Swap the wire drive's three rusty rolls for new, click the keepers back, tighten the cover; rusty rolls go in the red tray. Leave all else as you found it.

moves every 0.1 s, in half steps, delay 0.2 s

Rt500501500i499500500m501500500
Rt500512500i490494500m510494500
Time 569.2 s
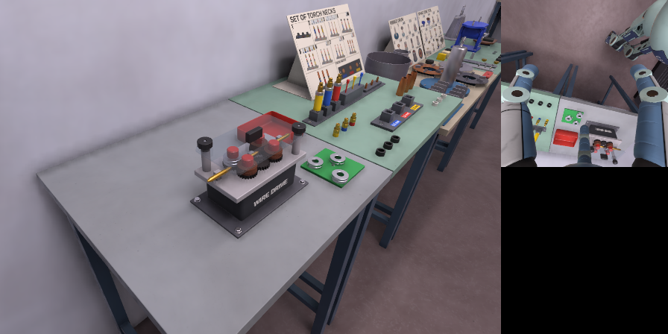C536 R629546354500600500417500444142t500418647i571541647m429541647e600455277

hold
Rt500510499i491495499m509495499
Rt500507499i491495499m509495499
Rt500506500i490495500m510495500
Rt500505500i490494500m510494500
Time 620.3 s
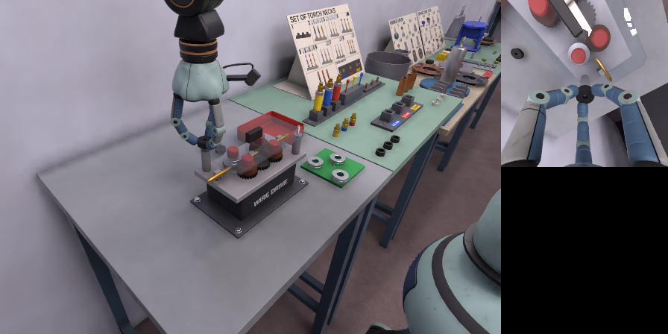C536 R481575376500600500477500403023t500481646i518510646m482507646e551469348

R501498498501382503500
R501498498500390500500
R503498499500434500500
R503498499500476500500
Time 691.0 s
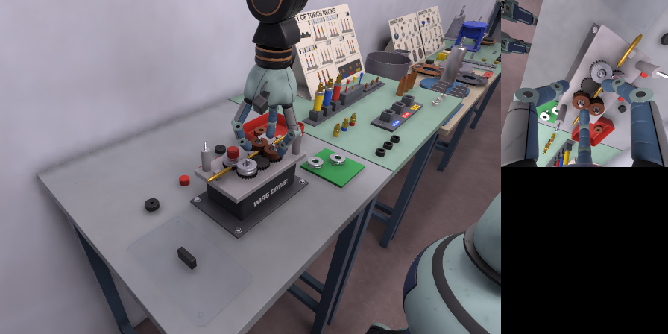C536 R513576380500600500427500568058t500465647i532519647m467519647e570459344

R513546515
R504538506
R500522500
hold
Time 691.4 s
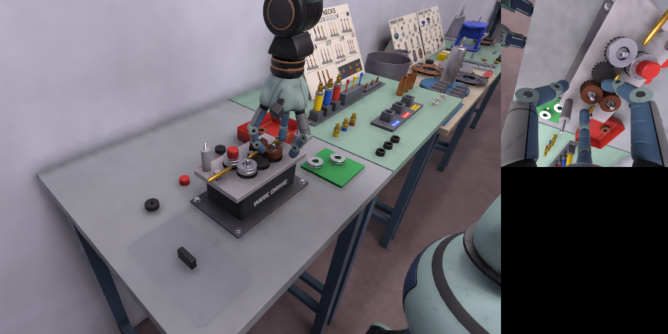C536 R518584386500600499427500568058t500465647i532519647m467519647e569460348

hold
hold
Ri491495502m510494501
Ri492495503m508495503
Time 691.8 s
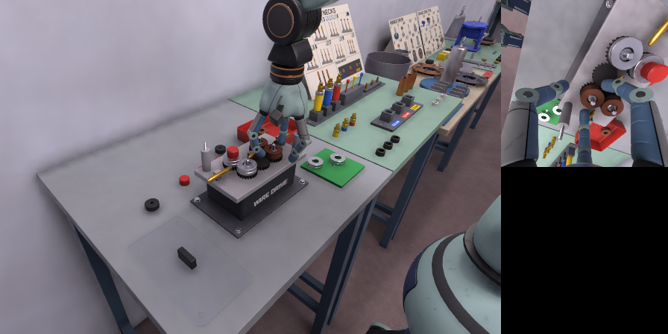C536 R518586386500600500427500568058t500465647i532519647m467519647e567461349

Ri492495502m508495502
Ri491495501m508495502
Ri491496502m509496502
Ri491496501m509497501
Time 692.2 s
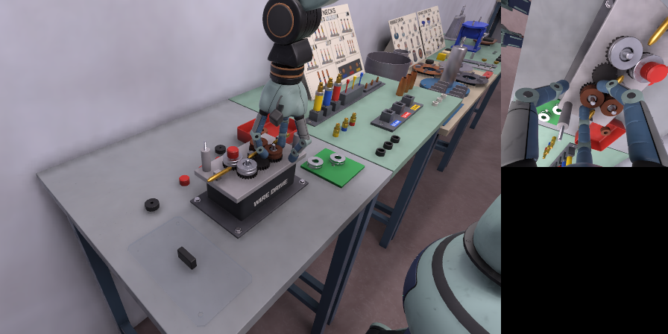C536 R518586386500600500427500568048t500465647i527515650m473514650e568461349

Ri488496500m513497499
Ri486496498m514497498
Rm514498498
hold
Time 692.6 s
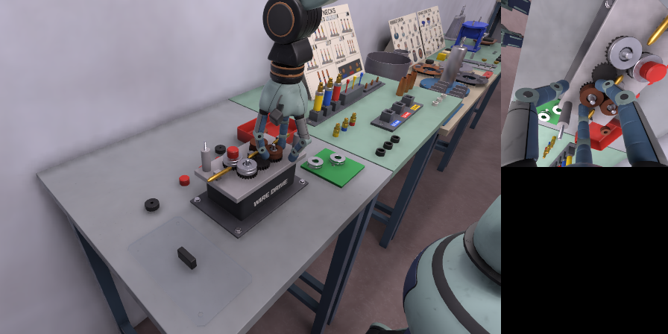C536 R518585386500600500427500568045t500465647i526513653m475512653e568461349

hold
R500490500
R500474500
R500462500
R501452503500498500500
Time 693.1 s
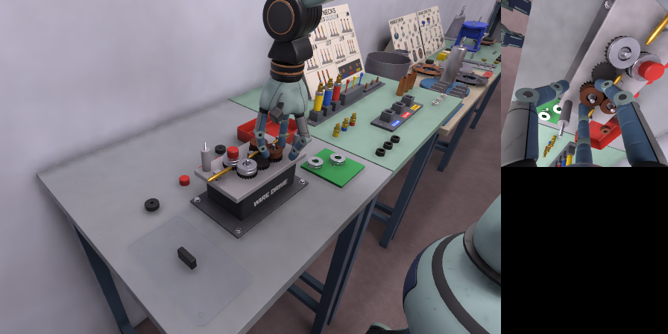C536 R518584386500600500427500568045t500465647i525512654m475513654e568461349

R503436517500494500500
R506430537500488500500
R510452570500486500500
R511480599500486500500
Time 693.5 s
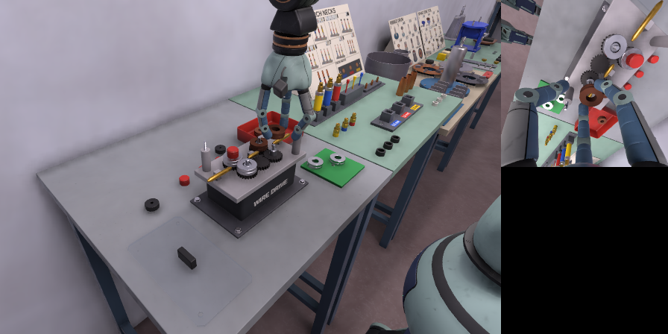C536 R518572389500600500424500565045t500465647i525512654m475513654e573458345

R512512611500486500500
R515534610503486499500
R514550607503486499500
R513560600503486499500
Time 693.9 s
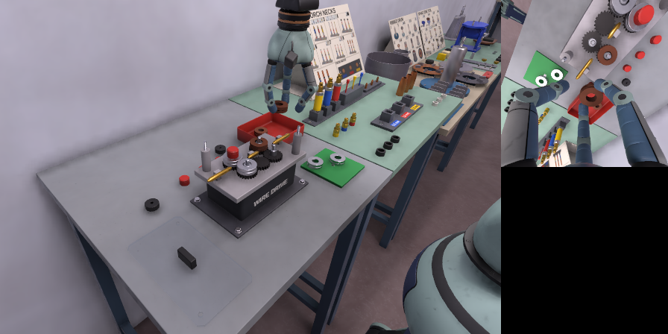C536 R522570410499600499418500557045t500465647i525511654m475513654e572460352

R512574593503488499500
R511582581502490501500
R507584559502494501500
R503578535
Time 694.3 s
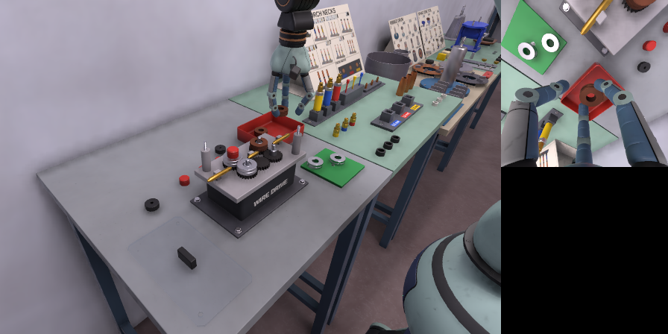C536 R525584431500600499412500548045t500465647i525511654m474513654e566471369

R501550516
R500516504
hold
hold
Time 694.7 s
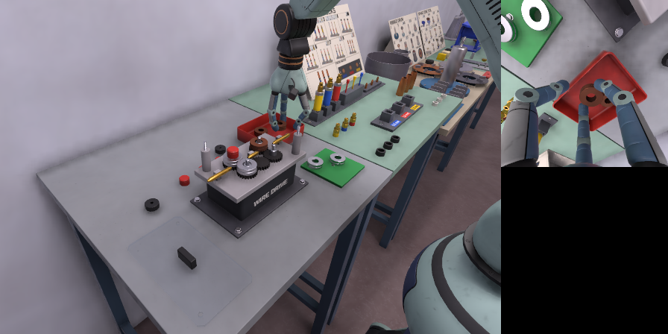C536 R526597438500600500412500547045t500465647i525511654m474513654e562480380

R498532499
R498562499502500501500
R500558500
R500534500
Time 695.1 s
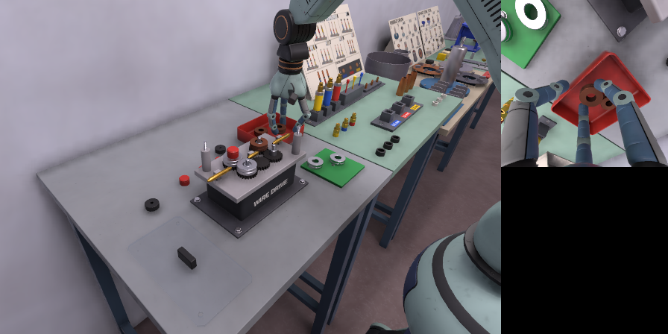C536 R526602438500600500412500547045t500465647i525511654m474513654e561481380

R501516498
R500504500
hold
hold
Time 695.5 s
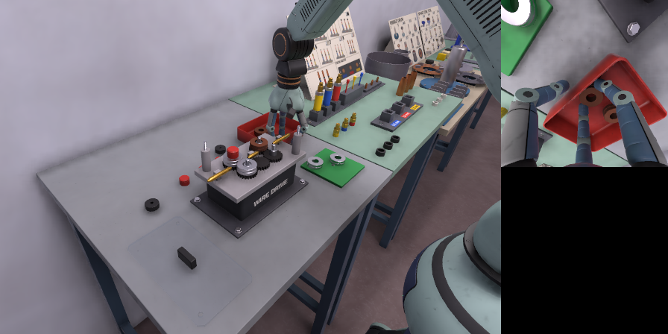C536 R526609438500600501412499547045t500465647i525511654m474513654e559486384

Ri507506498m492506498
Ri507507498
Ri507508498m493506498
Ri507506497m494504497
Ri504502497m497502497
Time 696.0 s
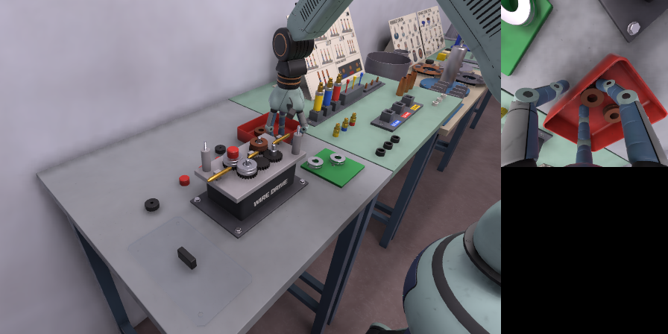C536 R526609438499600501412499547051t500465647i529515652m471516653e559486384

Ri501500497m499501497
Ri499499497m501499497
hold
hold
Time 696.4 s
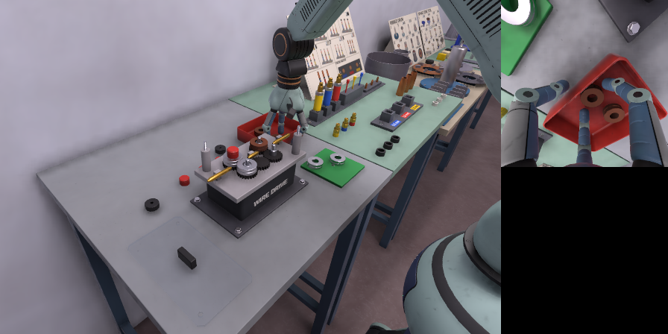C536 R526609438499600501412499547059t500465647i533519648m467519648e559486384

Rm500500499
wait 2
R500482500
R502458496
R512434486500504500500
R524420469498506499500
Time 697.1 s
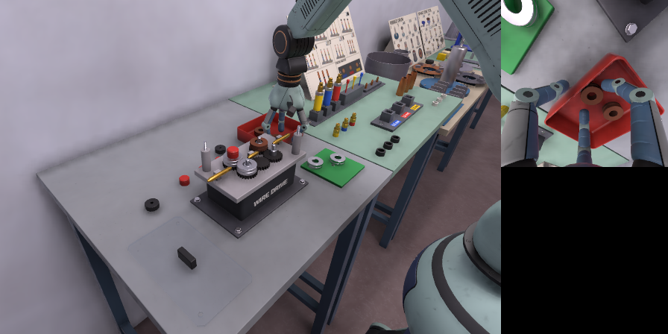C536 R526606438499600501412499547057t500465647i533519647m467518647e560485383

R541422449498508499500
R554434431498508499500
R561456421498508499500
R566480416498508499500
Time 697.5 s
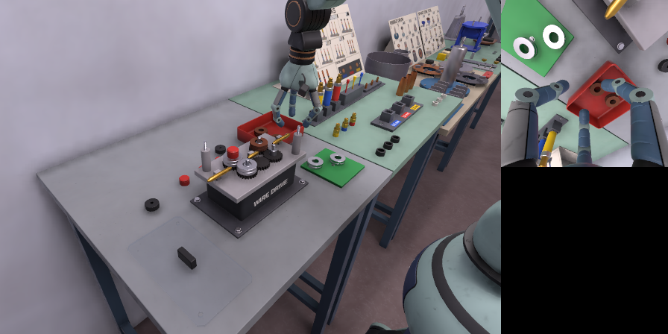C536 R533590430499600501414499551057t500465647i533519647m467518646e566473373

R559520424498508499500
R550554435498508499500
R531574460499506497500
R516574481
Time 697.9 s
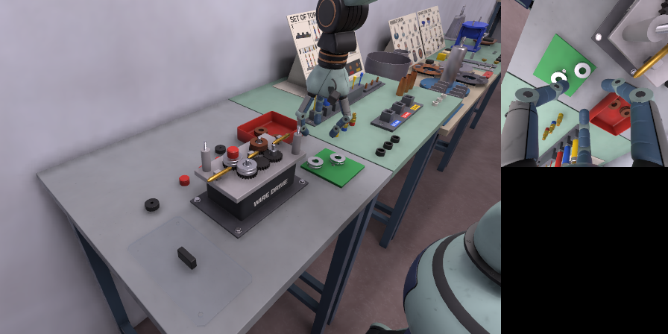C536 R546589412499600501417499556057t500465647i533519647m467518646e575462360

R505546494
R501514498
hold
R500500500
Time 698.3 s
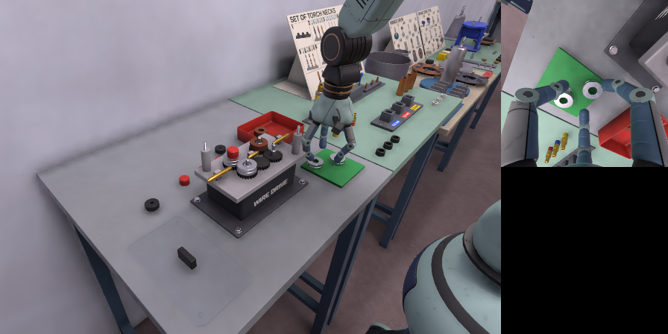C536 R549601408500600500418500558057t500465647i533519647m467518646e572466365

hold
hold
hold
R499516502
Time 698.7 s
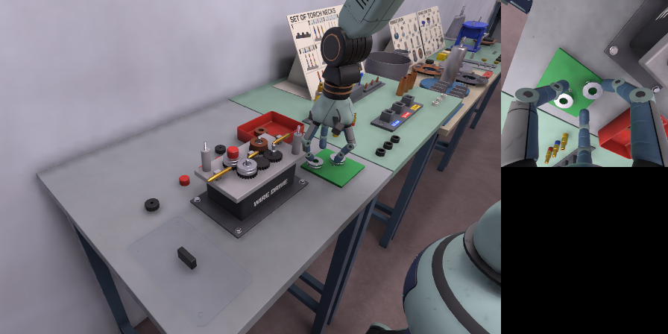C536 R549601408500600500418500558057t500465647i533519647m467518646e572466365

R498532504
R498534504
R499526502
hold
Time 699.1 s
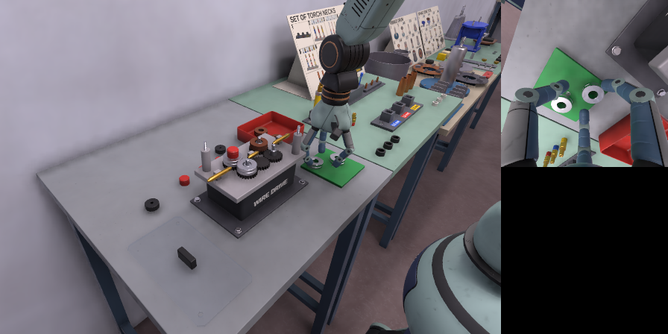C536 R548606408500600500418500558057t500465647i533519647m467518646e570468368

R500504500
hold
R500500500
Ri492496500m509495500
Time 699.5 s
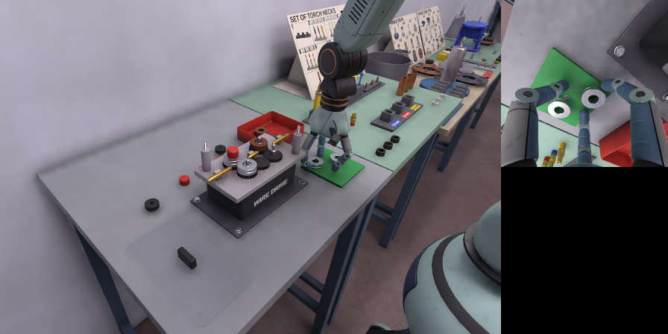C536 R548608408500600500418500558057t500465647i533519647m467518646e569470370

Ri492495503m508496503
Ri492495502m508496502
Ri492495502m508496502
Ri491496502m508496502
Ri491497501m509496501
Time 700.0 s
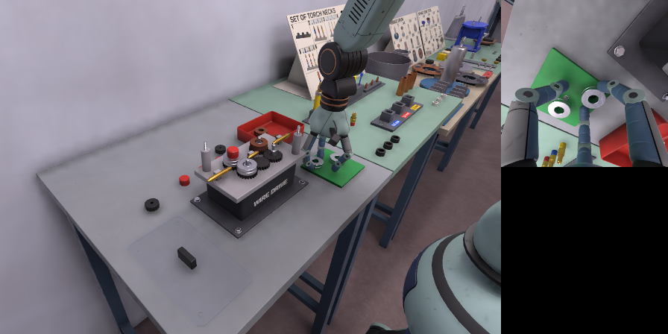C536 R548608408500600500418500558048t500465647i527515649m474515649e569470370

Ri489498500m509496501
Ri485497498m513496499
hold
hold
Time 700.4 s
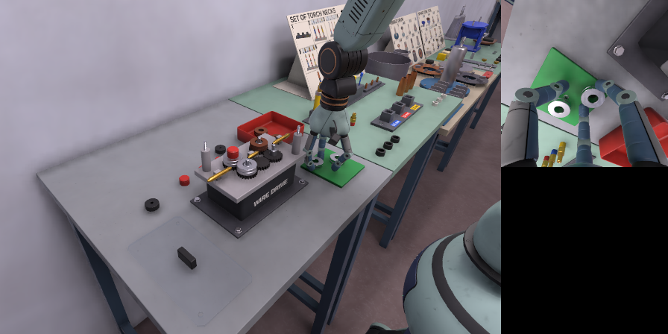C536 R548608409500600500418500558045t500465647i526513653m475513652e569470370

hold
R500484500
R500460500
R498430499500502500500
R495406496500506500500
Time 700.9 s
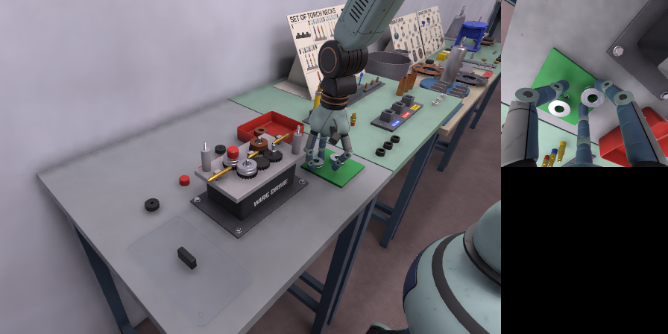C536 R548607408500600500418500558045t500465647i525512653m475512654e569469369

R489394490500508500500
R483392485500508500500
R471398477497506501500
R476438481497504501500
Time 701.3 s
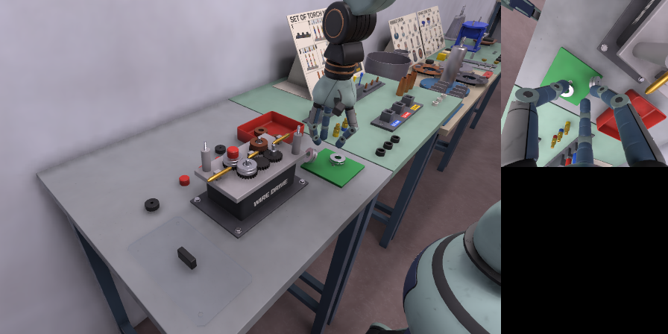C536 R547588408500600501420499561029t500465647i512510651m486510651e576460356

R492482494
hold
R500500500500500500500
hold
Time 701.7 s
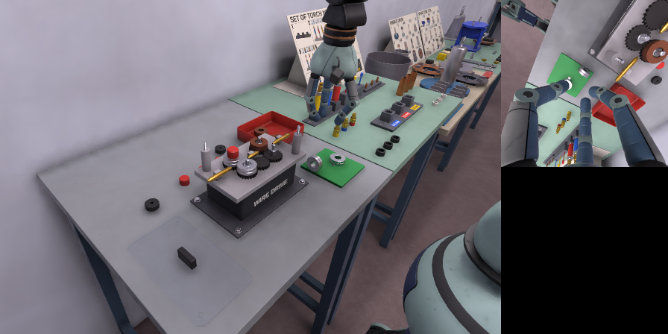C536 R543574404500600500423499563028t500465647i511510650m488509651e581456347

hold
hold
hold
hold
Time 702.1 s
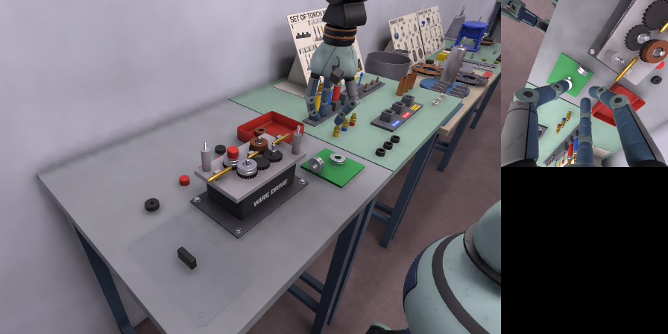C536 R543574404500600500423499563028t500465647i511510650m488509651e581456347

R502502501497504501500t500503500i501500499m499500499
R505504503490518502500t500502500i517506497m484507496
R510508507479536503500t500495500i523510497m479510496
R515514510469556505500
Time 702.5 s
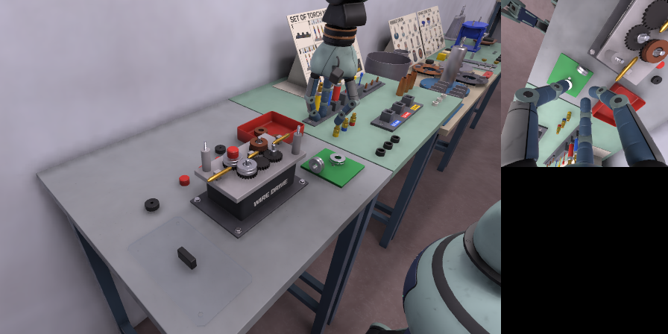C536 R543574404499600500423500564027t500466647i511510650m488509651e581456348

R517518511462568506500
R518520513455570505500i504502499
R516522512454568507500m498501500
R516526512453570506500
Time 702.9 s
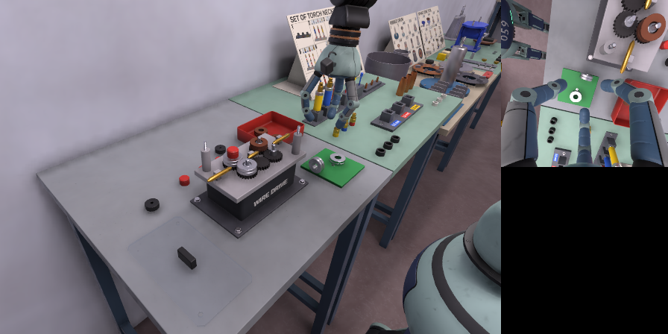C536 R546576405492598479454514587060t500461647i532519647m468518647e579460357

R514530512451568505500
R513536511449566504500
R513542511446564505500
R509548509442560505500
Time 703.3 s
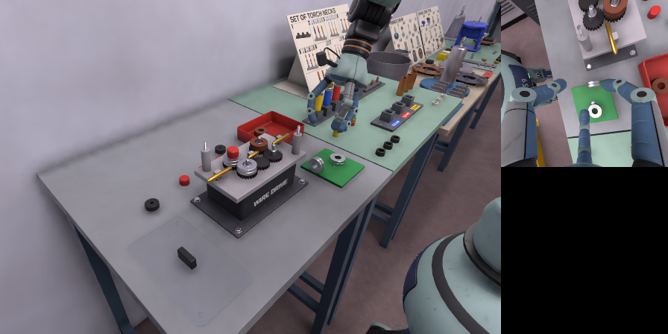C536 R549582407470584456501547588062t500461647i533519646m467519647e581468373

R505554509442554505500
R500554504448544506500
R497546501459530507500
R498528499476518504500
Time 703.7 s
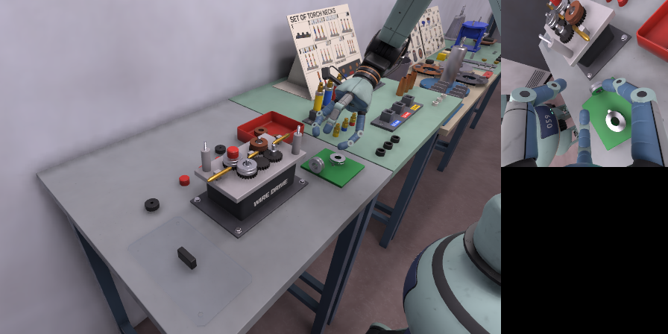C536 R550591409444560444532579552062t500461647i533519646m467519647e586483392

hold
R501500498500500500500
hold
hold
